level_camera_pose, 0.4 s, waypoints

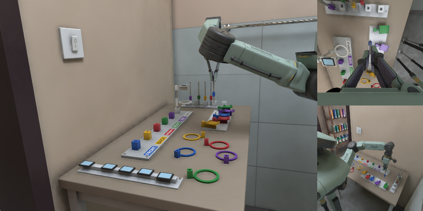R 259 139 1141, 0 100 1, 95 0 -32, 4. Base. Camera 324, -1 22 97, 100 5 0
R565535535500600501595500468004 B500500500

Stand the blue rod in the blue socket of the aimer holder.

R539534506500600500594500466000
